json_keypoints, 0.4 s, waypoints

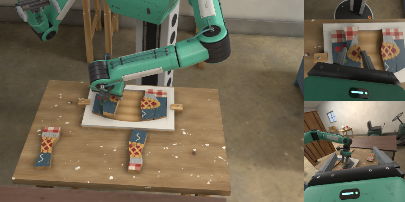R 496 -180 304, 58 81 -7, 81 -58 -5, 110. L 516 112 55, -52 -9 -85, -17 99 0, 46. Camera 1503 690 1016, -70 -30 -65, -42 90 4
{"right": {"points": [426.6, -277.8, 312.6, 442.9, -142.4, 307.1, 548.6, -217.8, 301.1]}, "left": {"points": [578.8, 122.3, 157.1, 510.2, 144.2, 55.5, 521.5, 79.1, 55.3]}}

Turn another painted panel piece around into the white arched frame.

{"right": {"points": [426.7, -278.1, 312.5, 443.1, -142.8, 306.9, 548.8, -218.2, 301.0]}, "left": {"points": [578.6, 123.6, 147.6, 510.9, 141.1, 46.0, 520.6, 85.0, 45.8]}}
